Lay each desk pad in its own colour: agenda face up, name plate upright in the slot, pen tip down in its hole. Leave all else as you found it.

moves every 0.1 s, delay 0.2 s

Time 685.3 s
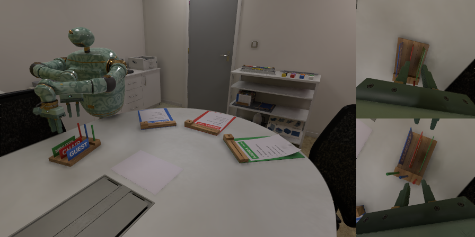C523 R348615519507596472403500475030e283558571 L346619482500600500406500534031e401565529

Le499477501
Le498480501
hold
hold
hold
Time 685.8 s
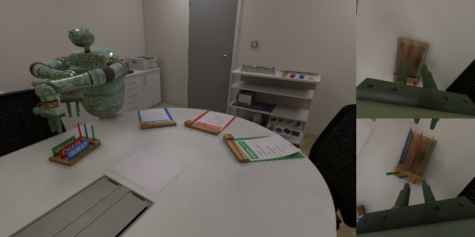C523 R348615519507596472403500475030e283558571 L346619482500600499406500535031e401555529

hold
hold
R502506500 L502506501
R505513500 L504515501
R506518501 L507527502500499500500
R505521501 L509534503
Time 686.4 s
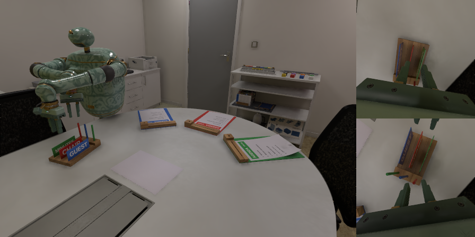C523 R349617519507596472403500475030e284560571 L347621482500600500406500535031e401557529

R503523500 L508535503e505516500
R502521500 L507531502e502514500
R501518501 L504527501e500514501
R500514501 L502524501e498513501
R500508501 L501520501
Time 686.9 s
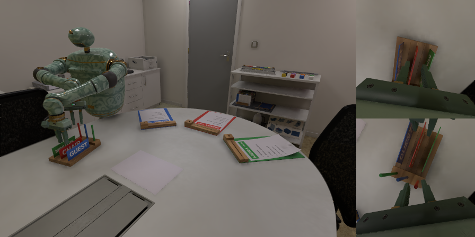C523 R351629519507596472403500475030e286567571 L351639483500600500406500534031e403565529

L500516500
L499509501
L500502501
hold
hold
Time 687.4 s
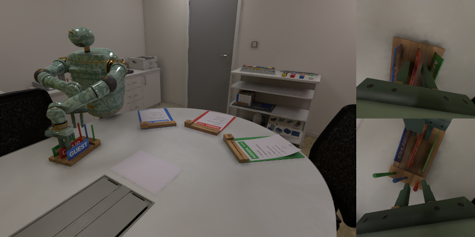C523 R351632519507596472403500475030e286568571 L351648483500600500406500534031e402570529

R500499500500499500470 L500499500500500500470
hold
hold
hold
hold
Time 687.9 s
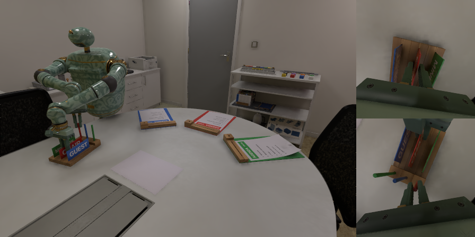C523 R351632519507596472403500474009e286568571 L351648483500600500406500534003e402570529

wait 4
R501499501
hold
R500499501
hold
R500498501 L500498501
R500492501 L500491501
